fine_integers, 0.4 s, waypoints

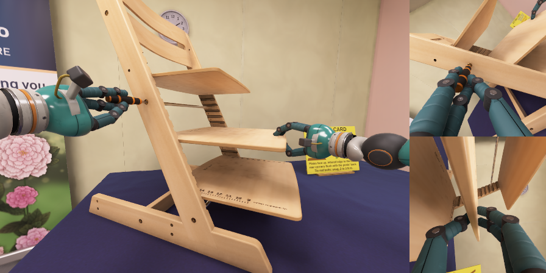R 707 -284 294, 90 44 2, -1 -2 100, 3, tips 0 -16 144, 12 5 146, -12 5 145. L 584 141 372, 89 -45 4, -25 -56 -79, 0, tips 0 -12 147, 12 -37 157, -12 -13 157. Base. Head -4 8. Camera 199 -8 362, 99 -7 -13, -7 -100 0
70722,-28419,29441,9557,15166,15569,336,0,-1569,14411,1151,472,14580,-1151,482,14501,58383,14141,37235,-15254,12572,-20155,0,0,-1173,14696,1151,-3674,15749,-1151,-1311,15654,0,0,0,-744,1312

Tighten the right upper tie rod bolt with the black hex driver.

70877,-27986,29535,9526,15194,15610,0,0,1520,12612,1151,-1838,13276,-1151,-1631,13389,58604,13835,37594,-17453,11244,-21342,0,0,-4658,11507,1152,2929,13735,-1152,-3310,15754,1,2,1,-744,1303
